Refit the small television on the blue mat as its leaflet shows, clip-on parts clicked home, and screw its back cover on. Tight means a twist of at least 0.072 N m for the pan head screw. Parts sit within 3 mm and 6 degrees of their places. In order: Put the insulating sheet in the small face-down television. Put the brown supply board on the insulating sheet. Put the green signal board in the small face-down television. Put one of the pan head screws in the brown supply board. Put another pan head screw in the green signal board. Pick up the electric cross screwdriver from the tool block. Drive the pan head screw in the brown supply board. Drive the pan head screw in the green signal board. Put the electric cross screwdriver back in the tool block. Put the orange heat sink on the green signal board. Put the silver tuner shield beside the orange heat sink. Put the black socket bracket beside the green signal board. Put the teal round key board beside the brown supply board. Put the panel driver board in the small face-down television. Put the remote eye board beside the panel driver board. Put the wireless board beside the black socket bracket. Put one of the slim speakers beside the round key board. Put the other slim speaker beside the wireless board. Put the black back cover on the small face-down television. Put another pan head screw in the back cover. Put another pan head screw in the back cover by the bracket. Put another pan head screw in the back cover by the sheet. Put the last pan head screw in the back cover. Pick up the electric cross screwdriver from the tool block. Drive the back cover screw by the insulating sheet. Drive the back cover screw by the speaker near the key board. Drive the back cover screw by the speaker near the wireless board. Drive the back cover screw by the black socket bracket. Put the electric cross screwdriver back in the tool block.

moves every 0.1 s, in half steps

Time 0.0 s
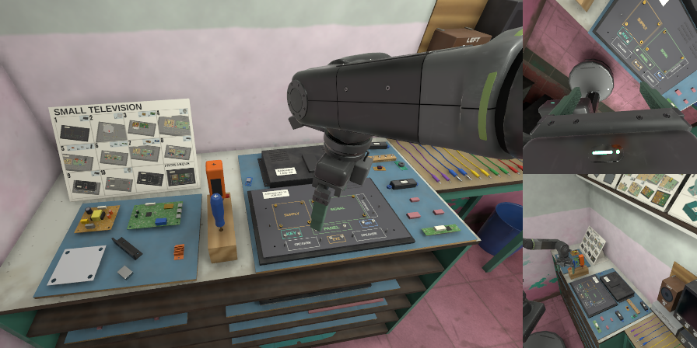C541 R536590334500600500554500584110e555485256

R501500498
B501500497
B504501489
R498498499 B508502478
B513503466
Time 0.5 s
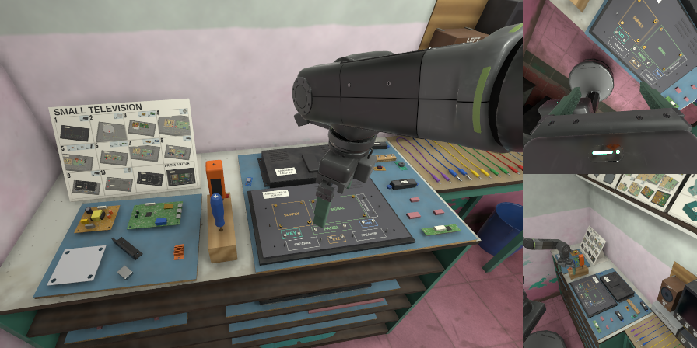C541 R538590336500600500558500582110e554485257

B517504456
B520504447
B523504439
B526505432
B528505426
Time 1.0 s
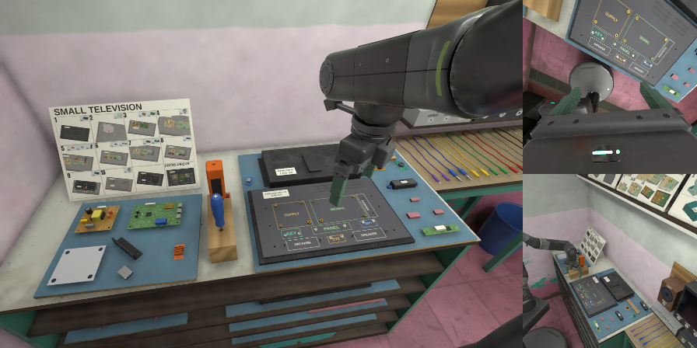C541 R551590347500600500574500567110e550485266

B529505423
B529505421
B529505421
B529505423
B528505426
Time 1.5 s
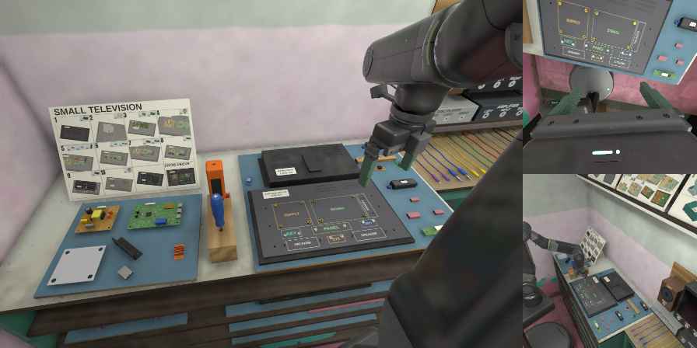C541 R572590357500600500591500542110e546485279

B526505430
B524504437
B521504445
B517504454
B513503464
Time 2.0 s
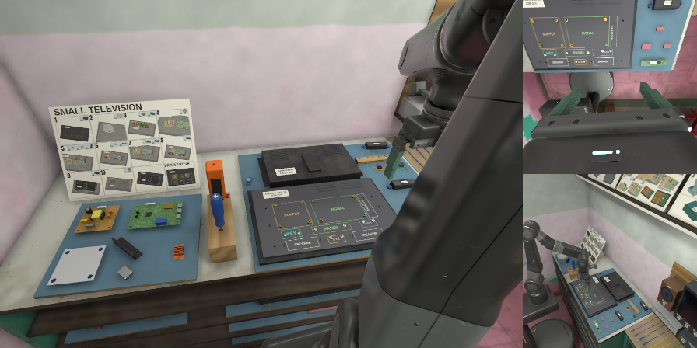C541 R587590360500600500597500522110e547485290

B509502474
B505501486
hold
hold
R476500496500496500500 B500500500
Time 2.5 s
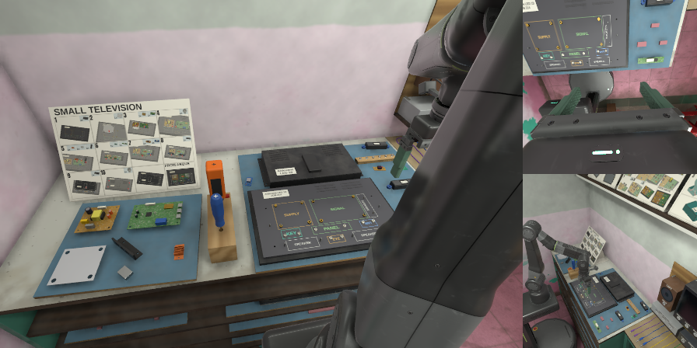C541 R590590360500600500598500519110e547485292

R446502495500490500500
R417504492500484500500
R400506491500480500500
R392504490500478500500
R387504490500478500500
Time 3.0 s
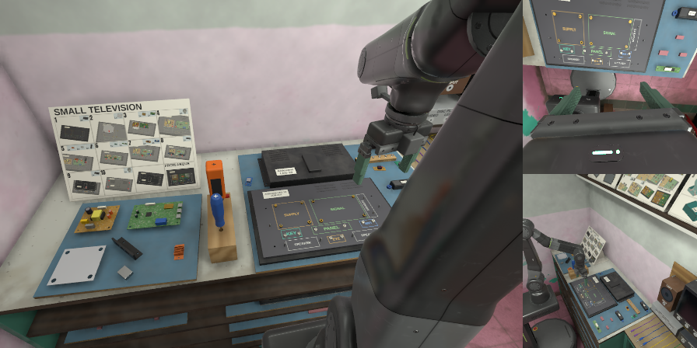C541 R566591357501600500594499535110e542484283

R387506490501478503500
R389506491501478503500
R389506491499478502500
R389506491499478502500
R389506491499478502500
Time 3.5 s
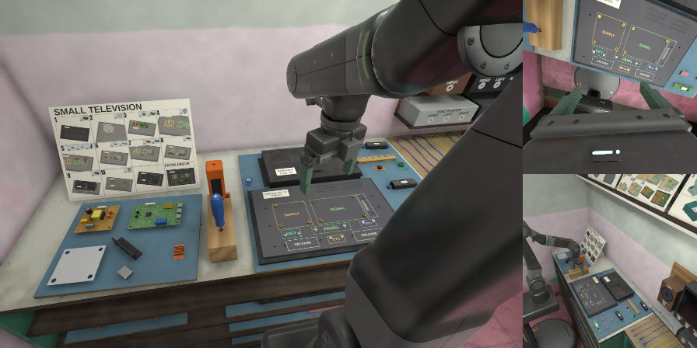C541 R536593354501600500584500554110e540484277

R389506491501478503500
R389506491501478503500
R389506491499478502500
R387508490499478502500
R386506492499478502500
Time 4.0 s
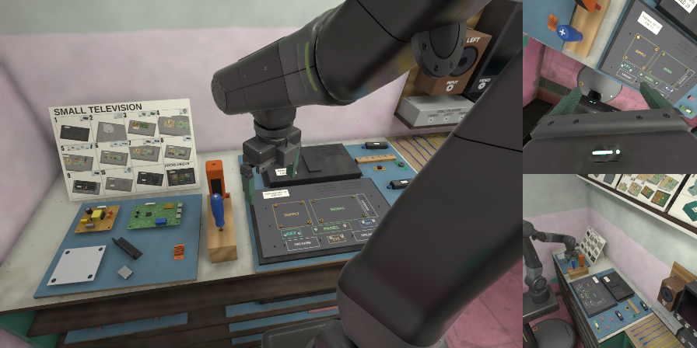C541 R506595351501600500572499570110e537484280

R388506493499478502500
R389506491499478502500
R389506491499478502500
R388506493501478503500
R388506493501478503500
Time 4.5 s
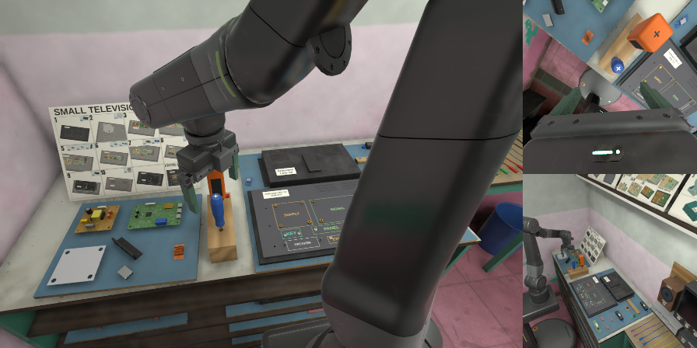C541 R476596348501600500556499583110e526486288

R389506491499478502500
R389506491499480502500
R388506493499480502500
R388506493499478502500
R391510492499478502500
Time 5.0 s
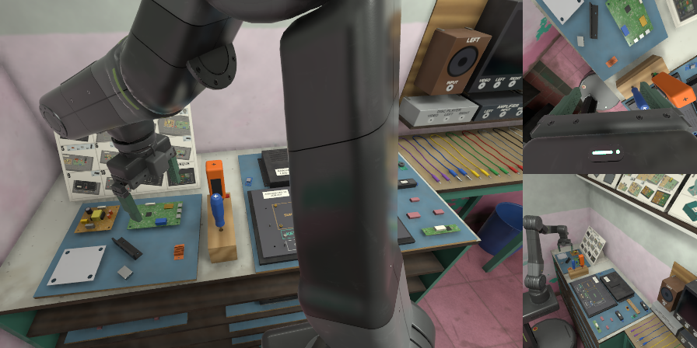C541 R446598345501600500538500592110e508491294

R394516491499478502500
R395524491499476502500
R397536492501476503500
R402546492501478503500
R410556493500478500500
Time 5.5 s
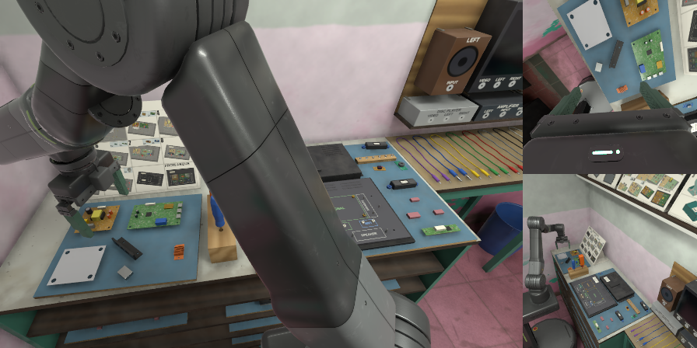C541 R418608342501600500518500598110e487501297

R416566494500478500500
R421574493501478503500
R424576495501478503500
R425578493499478502500
R429578494499478502500
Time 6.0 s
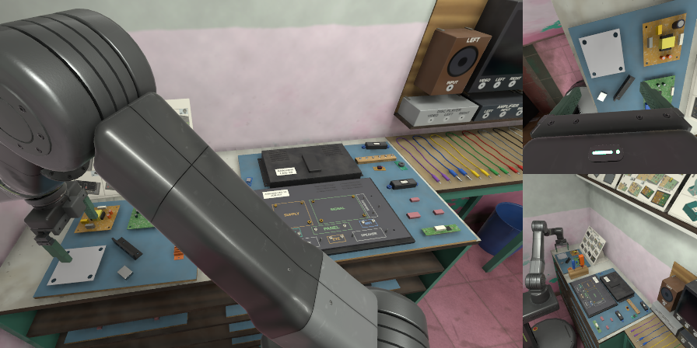C541 R396628340501600500497500600110e466518300

R440578495501482503500
R454572496501486503500
R477558499
R496542500
R503526499
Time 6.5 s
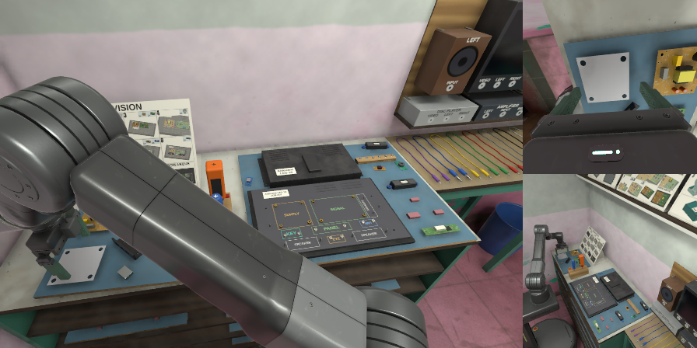C541 R388644339500600500488500599110e454532302

R503514499500500500500
hold
hold
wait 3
R504498500
hold
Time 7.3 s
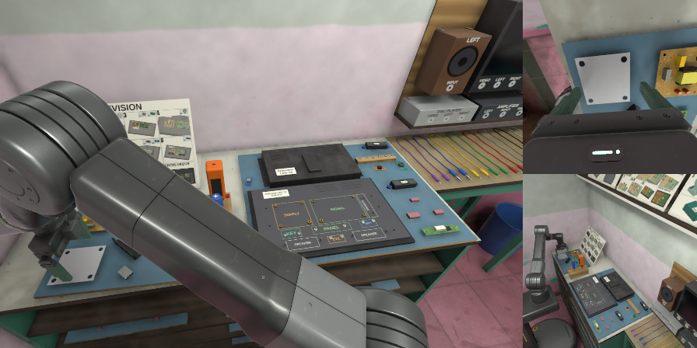C541 R388646339500600500488500599110e454533302

R503496499
hold
hold
hold
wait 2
R498512490
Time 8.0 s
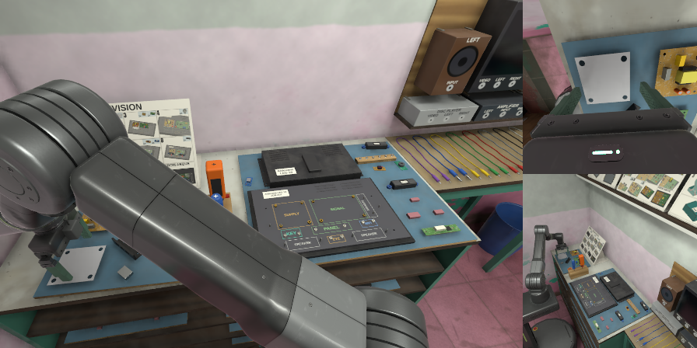C541 R388646339500600500488500599110e454533302

R493524484500498500500
R495528487
R499522493
hold
R503502499
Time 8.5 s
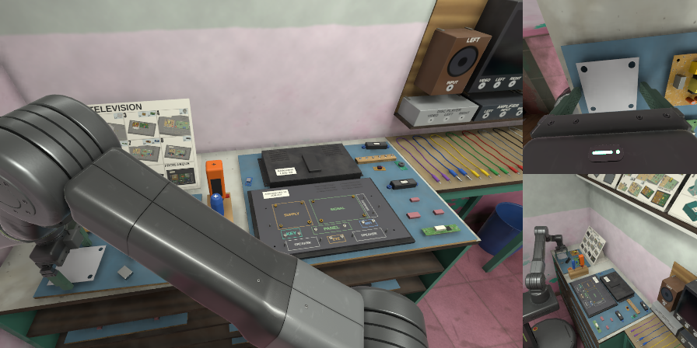C541 R387651337500600500487500599110e451537301

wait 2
R501498498500500500460
R501498498500500500460
R503498499500500500460
R503498499500500500460
R502498501500500500490
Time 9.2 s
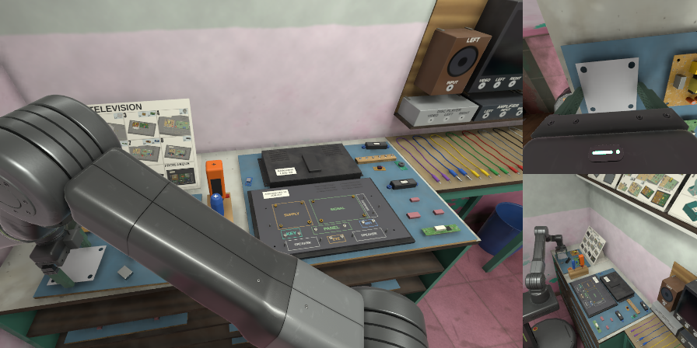C541 R387651337501600500487500599099e451537301

R502498501500500500490
R503494499500500500490
R501474498
R503450499
R513428501
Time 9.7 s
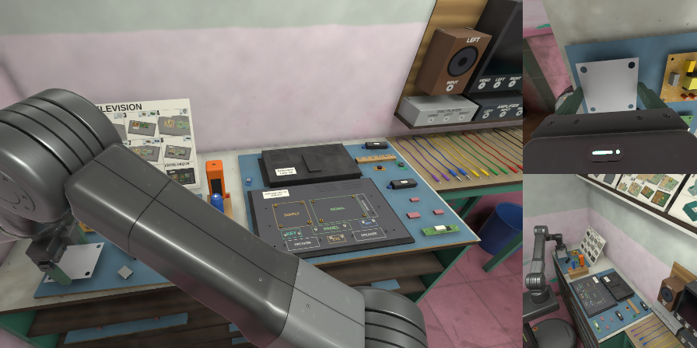C541 R387646337501600500487500599099e453534301

R526418504
R554420511
R575428518500498500500
R589434521
R590436522
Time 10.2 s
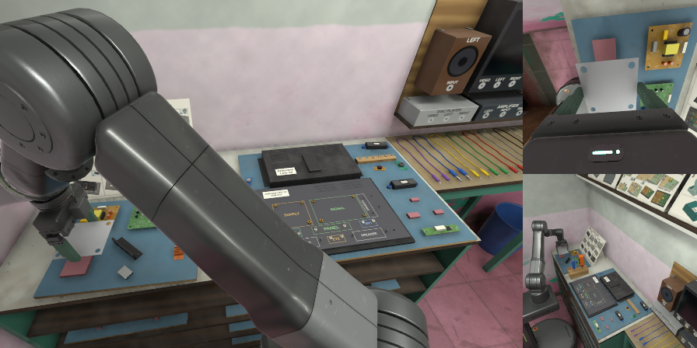C541 R402627341500600500486500599099e468516301

R590436522
R590436522
R590438522
R590438522
R590438522
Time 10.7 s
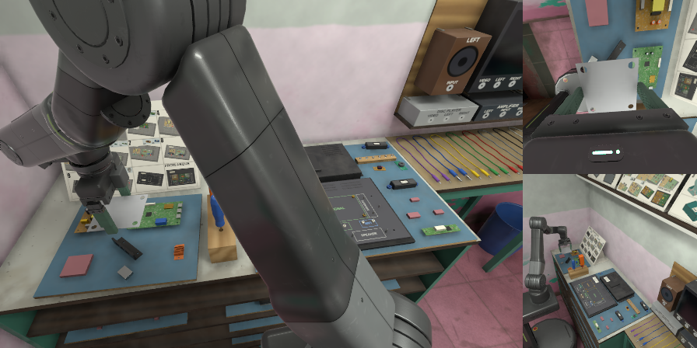C541 R425610348500600500486500599099e488501300

R590438522
R592438523
R593440521
R597448523
R599456523
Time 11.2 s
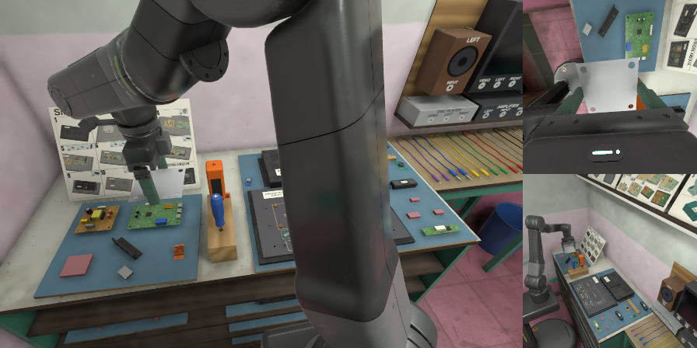C541 R450594354500600500486500599099e508491297

R601464527500498500500
R606472526
R608484527
R608494527
R606508526
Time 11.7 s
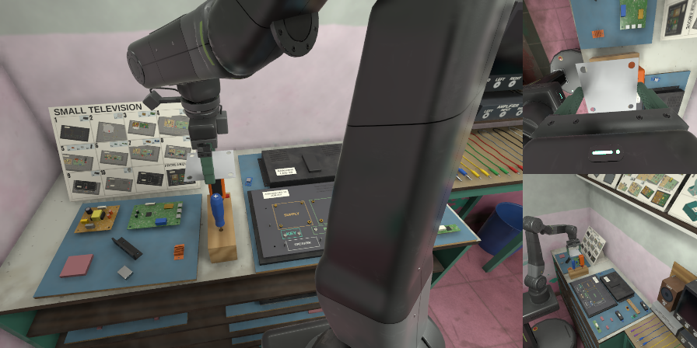C541 R478588362499600500486500599099e523487293

R604522526
R600538526
R592554523
R582570521
R572582519501498498500
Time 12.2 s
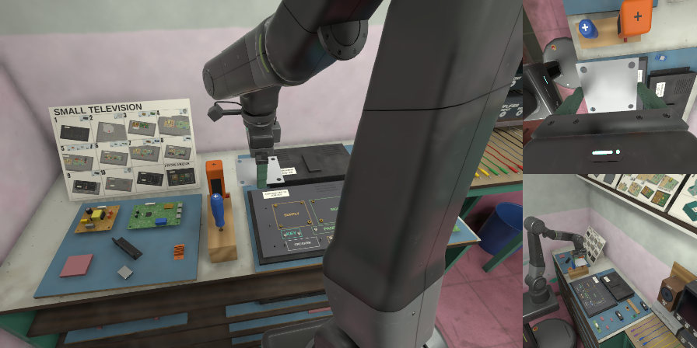C541 R504600369499600499486500599099e527487298

R564590518
R559592515
R557592515
R557592513
R557590513
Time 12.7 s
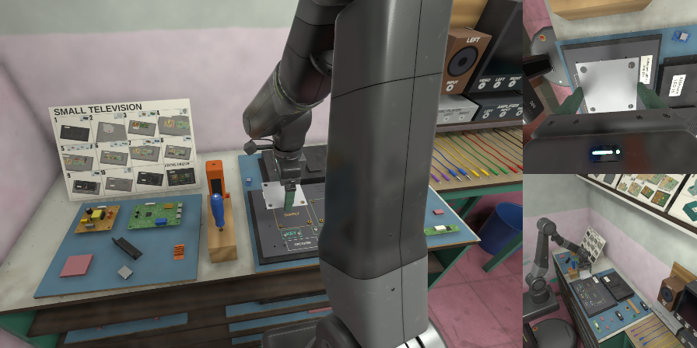C541 R520625374500600499485501599099e525494317

R551582512
R532564507
R514544502
R504524500
R501512498
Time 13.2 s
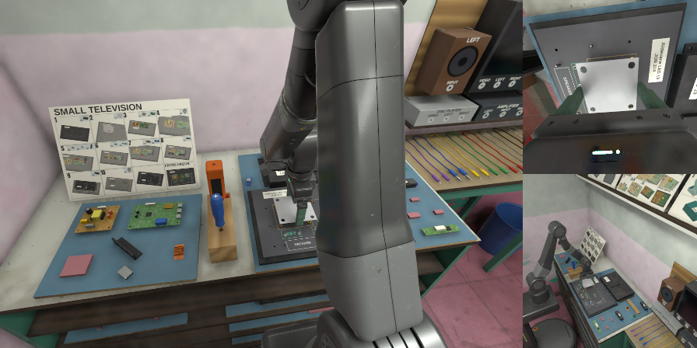C541 R527640376500600500485500599099e524501331

hold
hold
hold
R500500500
hold
hold
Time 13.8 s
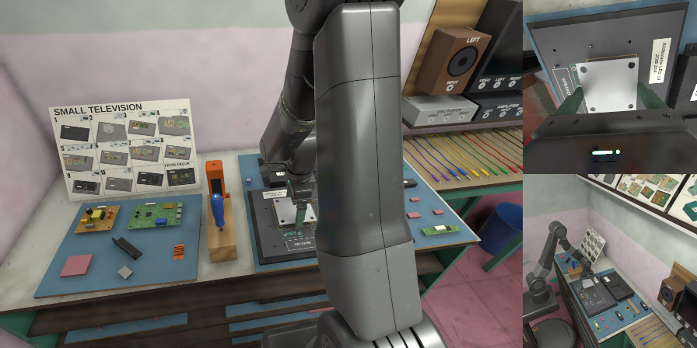C541 R527641376500600500485500599099e524501332

hold
hold
hold
hold
R500498496
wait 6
R497510507502498501500
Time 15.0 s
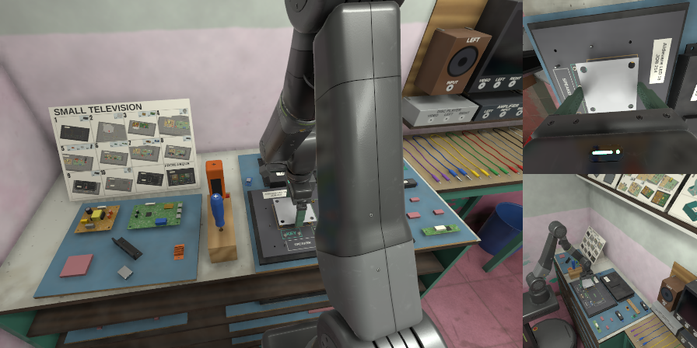C541 R527641376500600500485500599099e523501332

R495520513
R496524509
R499524502
R501518498
R502512496
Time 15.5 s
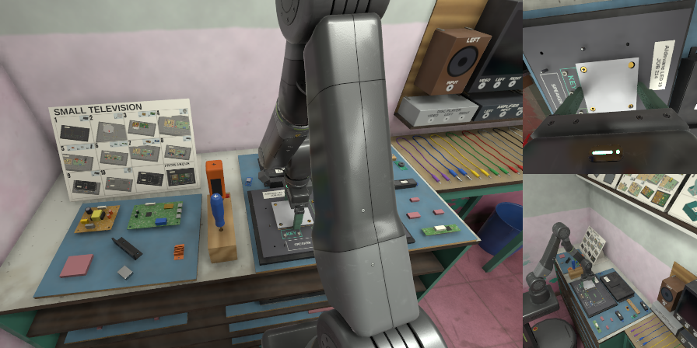C541 R526647378500600500484500599099e522505337

R502506496
hold
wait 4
R500500500500500500510
R500500500500500500508
hold
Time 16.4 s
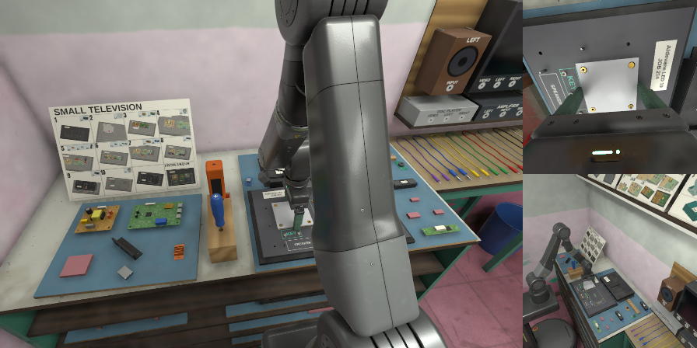C541 R526648378500600500484500599100e521506338

hold
hold
hold
R501486498
R501462498
R491434496
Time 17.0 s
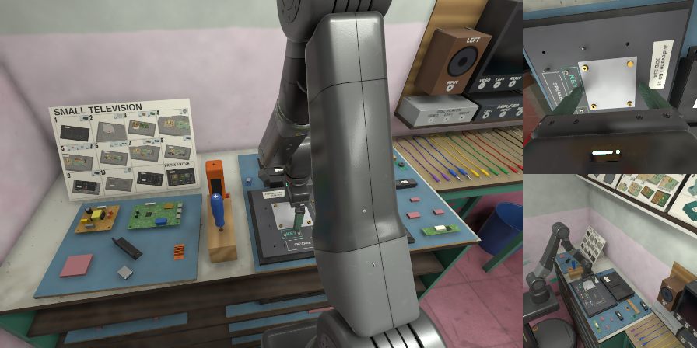C541 R526644378500600500484500599107e522504335

R476412496
R460404498
R446404499
R438408498
R436408497
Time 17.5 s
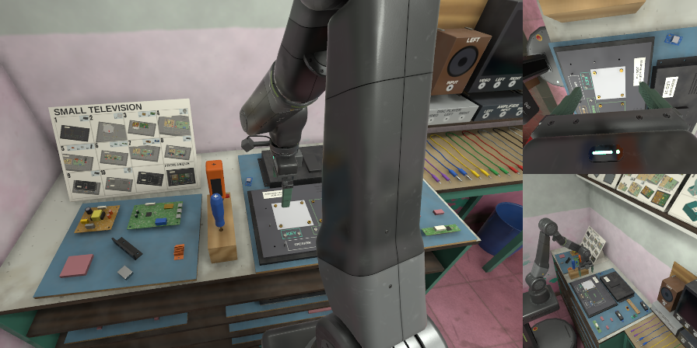C541 R515620378500600500484500599107e524493315

R438408498
R437410500
R429416499500502500500
R419428497
R408444499
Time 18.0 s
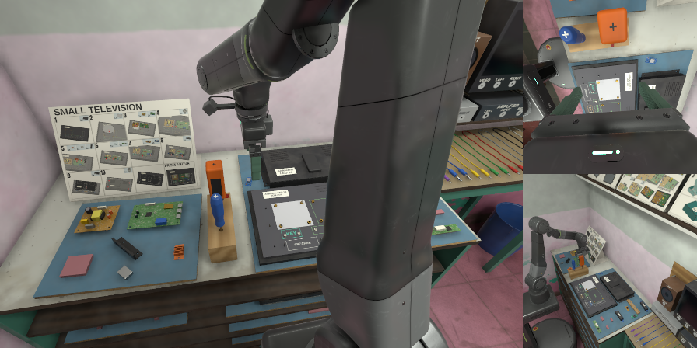C541 R496597377500600501485499599107e523489303

R400464500
R394484500
R390500498
R390514498
R394524500499502502500
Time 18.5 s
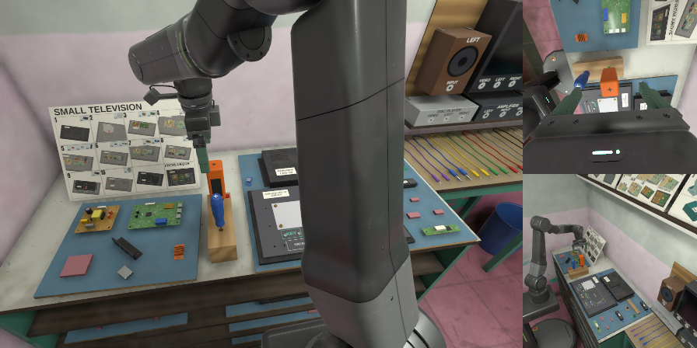C541 R467593376501600500485500599107e511493306

R399534499
R401544498
R403550499
R403552499
R406552498
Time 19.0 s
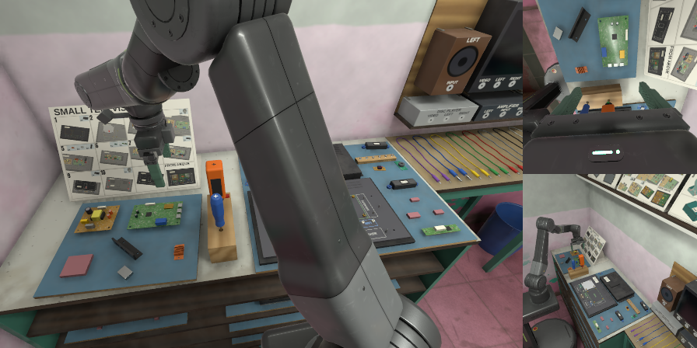C541 R439605376501600500486500599107e492503313

R406552498
R406550498
R406552498
R406552498501502503500
R405552500
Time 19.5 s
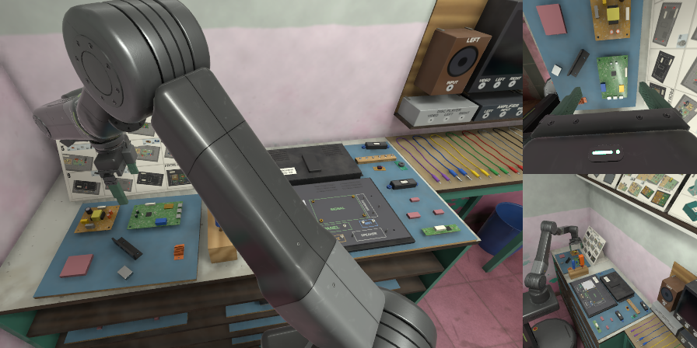C541 R413620375501600500486500599107e473520318

R405550500
R405550500
R408550499
R412548498
R432544498
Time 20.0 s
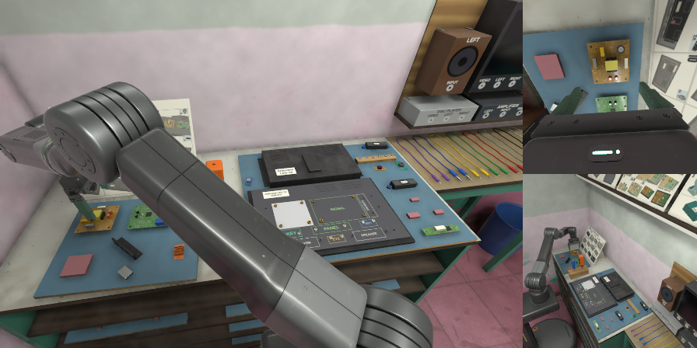C541 R387634374500600500487500599107e455543320

R461538499
R487528499
R498516499
R501508498
hold
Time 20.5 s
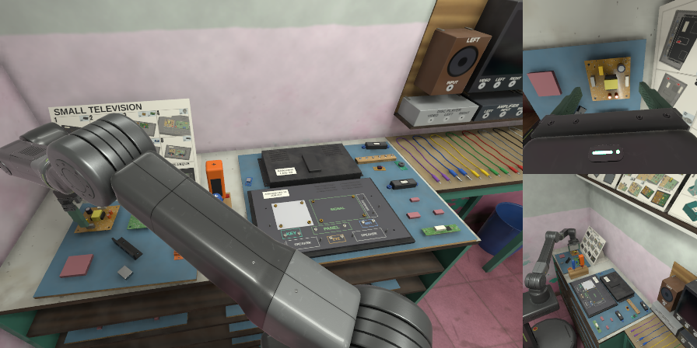C541 R381641374500600500487500599107e451552321

hold
hold
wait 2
R504496500
hold
hold
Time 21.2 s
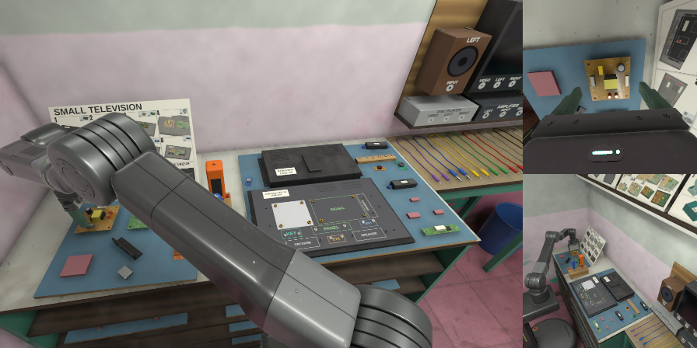C541 R381641375500600500487500599107e451552321

hold
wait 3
R503514497
R503530497
R503536497
R501532498
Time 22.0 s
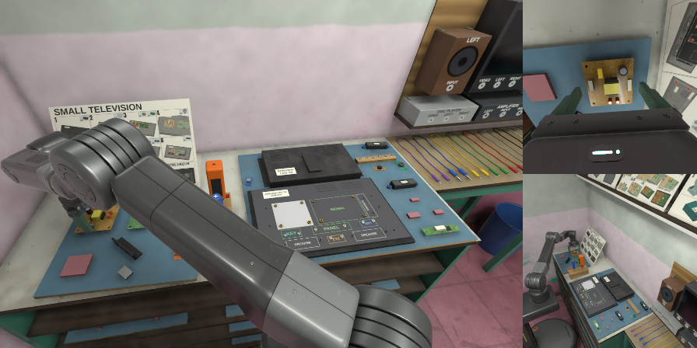C541 R382648374500600500487500599107e450554321

R501526498
R503520499
R503510499
hold
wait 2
R503498497500500500460
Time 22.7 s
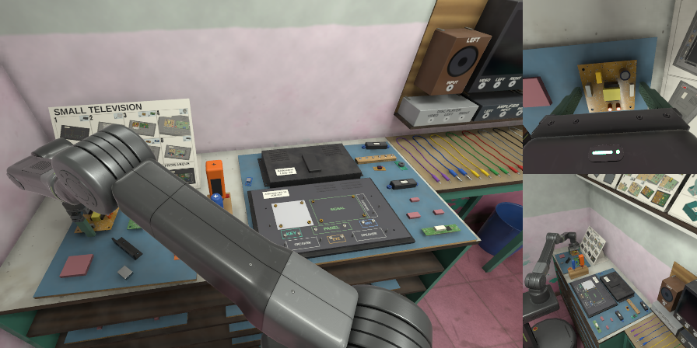C541 R382652374500600500487500599107e449557322

R503498499500500500460
R501496498500500500460
hold
R503498499500500500460
R503498499500500500490
R503486499500500500490
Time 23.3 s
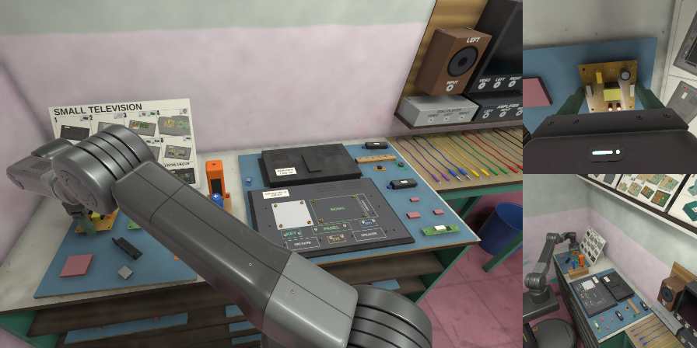C541 R381651374500600500487500599093e449557322

R503462499500500500490
R507436499
R518418499
R539416499
R565422499
